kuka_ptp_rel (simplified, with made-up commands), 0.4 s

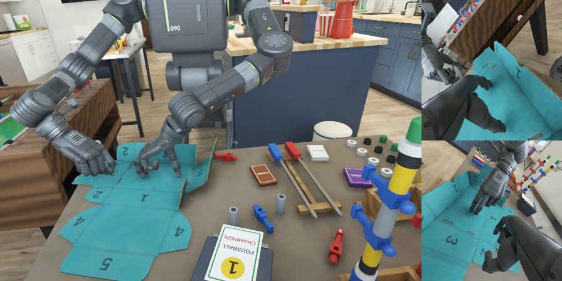R joints 50 27 -43 58 82 -75 -69, 546 -181 57, -1 2 -100, 16 99 2, 25, tips 16 19 110, 17 73 107, 6 43 73, -10 40 65, -22 39 59. L joints 65 15 -89 66 96 -48 -55, 483 -33 22, 5 2 -100, 6 100 3, 88, tips 15 5 125, 24 -98 125, 6 -99 125, -10 -40 66, -21 -39 60. Torso joints 330. Base. Camera 1056 201 450, -87 -12 -48, -11 99 -5

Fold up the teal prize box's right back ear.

R: PTP_REL {A1 1.09, A2 -1.77, A3 1.05, A4 -8.05, A5 0.98, A6 0.96, A7 -4.93}
R: GRIP(27.6)
R: SET_thumb({thumb_x -0.2, thumb_y -1.7, thumb_z -0.8})
R: SET_index({index_x -0.5, index_y 1.8, index_z 0.1})
R: SET_middle({middle_x 0.3, middle_y 0.0, middle_z 1.2})
L: PTP_REL {A1 -1.03, A2 -1.09, A3 0.18, A4 -2.38, A5 0.05, A6 -0.12, A7 -2.05}
L: GRIP(88.6)
